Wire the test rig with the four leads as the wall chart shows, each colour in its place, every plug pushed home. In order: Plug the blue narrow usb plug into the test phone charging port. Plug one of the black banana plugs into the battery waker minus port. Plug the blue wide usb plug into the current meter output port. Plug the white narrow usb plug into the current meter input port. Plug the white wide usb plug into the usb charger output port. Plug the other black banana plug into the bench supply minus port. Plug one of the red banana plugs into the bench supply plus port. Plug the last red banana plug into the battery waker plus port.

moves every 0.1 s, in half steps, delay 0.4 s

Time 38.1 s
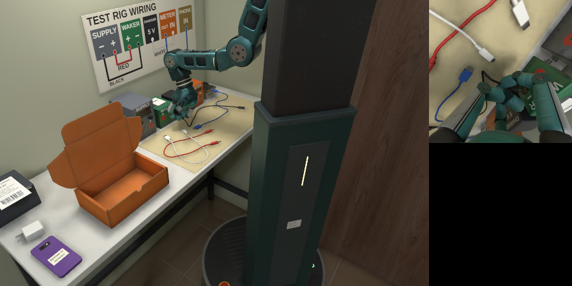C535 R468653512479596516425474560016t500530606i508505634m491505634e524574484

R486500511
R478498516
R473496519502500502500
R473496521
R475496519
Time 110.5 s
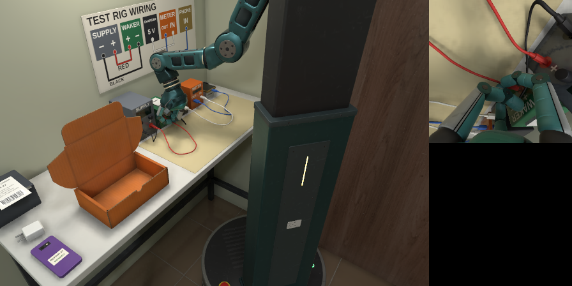C535 R460652504484598513424479562016t500529606i508505635m491505635e515571485

R478496514
R485496509
R492498503
R498498500502500502500
R502500498
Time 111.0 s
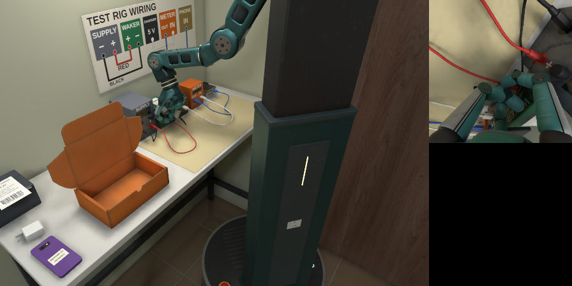C535 R458652506484598513424479562016t500529605i508505635m491505635e511569487

hold
hold
R498498498512500490500t500489515i499499501m502499501
R496500501523500480500t500463532i504502502m496502502
R496500499527500479500t500459529i509505501m492505501
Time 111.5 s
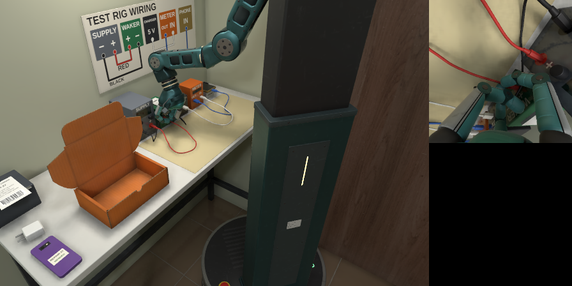C535 R458652506482597514424477561016t500529603i508505635m491505635e513570486

R496498499524500484500i510506501m491505501
R495496497515500491500t500481507i509505499m495503499
R495490495506500499500t500484505m499500499
R500480488506498509500t500485505i508505500
R505468483507496519500t500488505i507504501m501499500
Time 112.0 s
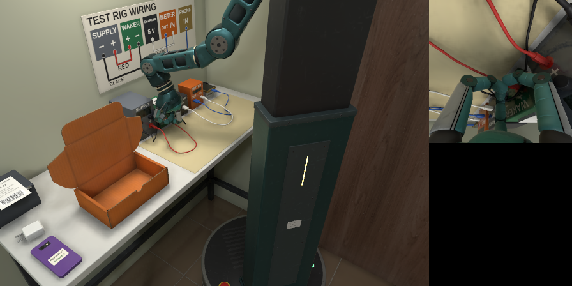C535 R459652506494596529422478558005t500497631i512507637m486508637e507568484

R518458476509496527500t500497502
R526452473506496533500t500505499i498499500
R525450469499496541500t500507498i495497500
R523452468492496544500
R516456467481498542500
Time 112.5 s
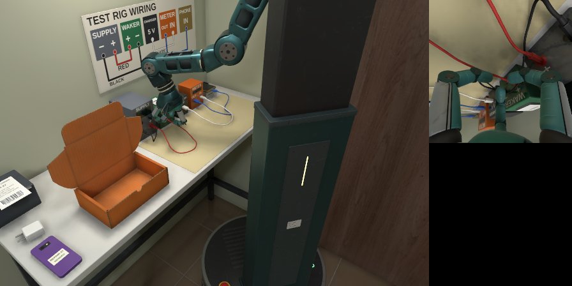C535 R459647504487592536422468554028t500475638i520512636m484509636e514572480

R512462465472500539500
R511466459478500534500
R514470453491500528500
R516474442509500517500
R517480436526500508500
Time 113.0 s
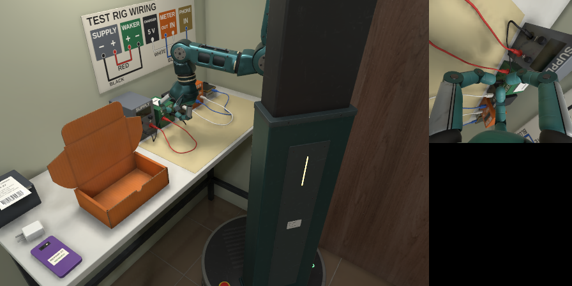C535 R464634495454584528437447556020t500482636i516509636m484509636e541578474

R517484438533500502500
R515488447535498500500
R509490462526498499500
R506494477518498499500
R502498489
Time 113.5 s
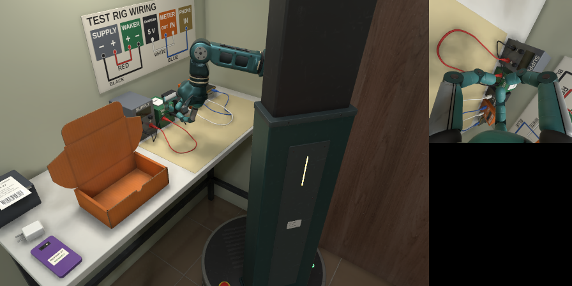C535 R467627481440574532447434553019t500482636i516509636m484509636e557578473

R501500496502500500500
hold
hold
hold
Rt500498503i502501503m498501503
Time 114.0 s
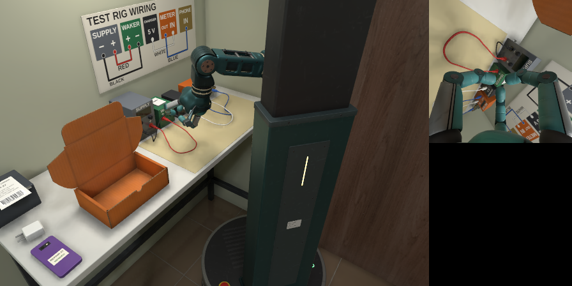C535 R469625474440567544446426540019t500482636i515509636m484509636e557577477

Rt500484512i514508512m486508512
Rt500463517i535520518m465520518
Rt500446514i550529514m451529514
Rt500452505i545526505m456526504
Rt500469499i527516498
Rt500486497
hold
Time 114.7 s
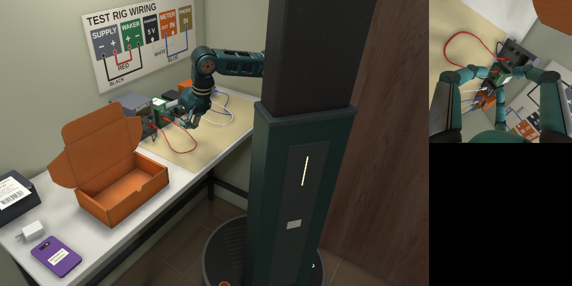C535 R469625474440567544446426540068t500457652i537521652m463521652e557577477

hold
hold
hold
hold
hold
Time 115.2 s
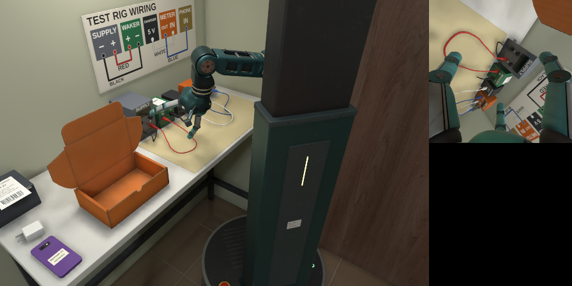C535 R469625474440567544446426540148t500416653i572542653m428542653e557577477

hold
hold
hold
hold
hold
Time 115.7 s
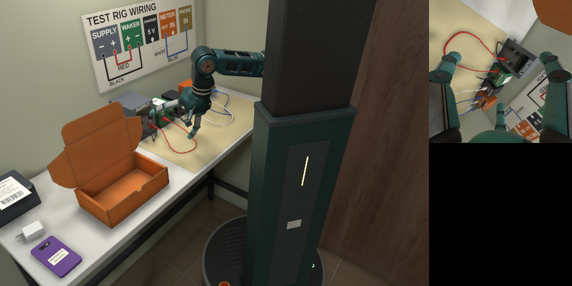C535 R469625474440567544446426540148t500416652i573542653m427542653e557577477

hold
hold
hold
hold
hold
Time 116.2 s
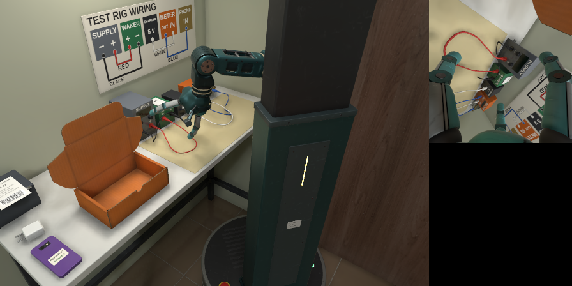C535 R469625474440567544446426540148t500416652i573542653m427542653e557577477

done
